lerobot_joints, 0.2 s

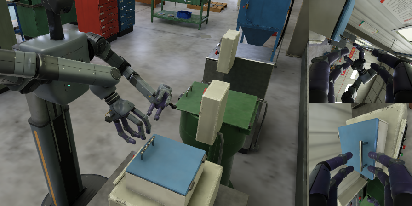R joints -34 134 42 132 -109 55 87, 560 -126 399, 66 1 -75, -75 -1 -66, 41, tips 22 -30 176, 22 30 176, -22 30 176, -22 -30 176. L joints -8 50 -18 112 -25 47 -83, 541 86 404, 30 -93 20, 38 31 87, 62, tips 22 41 176, 22 -40 176, -22 -40 176, -22 40 176. Torso joints 804. Camera 973 -865 1102, -36 76 -54, 89 45 3
{"right_j1.pos": -33.7, "right_j2.pos": 134.1, "right_j3.pos": 41.5, "right_j4.pos": 131.7, "right_j5.pos": -109.2, "right_j6.pos": 55.1, "right_j7.pos": 87.1, "right_grip.pos": 27, "right_thumb_x.pos": 22.1, "right_thumb_y.pos": -30.4, "right_thumb_z.pos": 176.1, "right_index_x.pos": 22.1, "right_index_y.pos": 30.0, "right_index_z.pos": 175.9, "right_middle_x.pos": -22.1, "right_middle_y.pos": 30.0, "right_middle_z.pos": 175.9, "right_ring_x.pos": -22.1, "right_ring_y.pos": -30.0, "right_ring_z.pos": 175.9, "left_j1.pos": -8.4, "left_j2.pos": 49.8, "left_j3.pos": -18.4, "left_j4.pos": 112.4, "left_j5.pos": -25.1, "left_j6.pos": 46.6, "left_j7.pos": -83.0, "left_grip.pos": 41, "left_thumb_x.pos": 22.1, "left_thumb_y.pos": 40.6, "left_thumb_z.pos": 175.9, "left_index_x.pos": 22.1, "left_index_y.pos": -40.4, "left_index_z.pos": 176.1, "left_middle_x.pos": -22.1, "left_middle_y.pos": -39.9, "left_middle_z.pos": 176.2, "left_ring_x.pos": -22.1, "left_ring_y.pos": 39.9, "left_ring_z.pos": 176.2, "t1.pos": 804.4}

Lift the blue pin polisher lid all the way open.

{"right_j1.pos": -37.8, "right_j2.pos": 134.0, "right_j3.pos": 43.4, "right_j4.pos": 129.9, "right_j5.pos": -111.3, "right_j6.pos": 55.6, "right_j7.pos": 87.1, "right_grip.pos": 22, "right_thumb_x.pos": 22.1, "right_thumb_y.pos": -25.4, "right_thumb_z.pos": 176.1, "right_index_x.pos": 22.1, "right_index_y.pos": 25.0, "right_index_z.pos": 175.9, "right_middle_x.pos": -22.1, "right_middle_y.pos": 25.0, "right_middle_z.pos": 175.9, "right_ring_x.pos": -22.1, "right_ring_y.pos": -25.0, "right_ring_z.pos": 175.9, "left_j1.pos": -7.5, "left_j2.pos": 49.9, "left_j3.pos": -18.9, "left_j4.pos": 111.7, "left_j5.pos": -25.1, "left_j6.pos": 47.2, "left_j7.pos": -82.7, "left_grip.pos": 41, "left_thumb_x.pos": 22.1, "left_thumb_y.pos": 40.4, "left_thumb_z.pos": 175.8, "left_index_x.pos": 22.1, "left_index_y.pos": -40.2, "left_index_z.pos": 176.2, "left_middle_x.pos": -22.1, "left_middle_y.pos": -40.2, "left_middle_z.pos": 176.2, "left_ring_x.pos": -22.1, "left_ring_y.pos": 40.2, "left_ring_z.pos": 176.2, "t1.pos": 804.0}
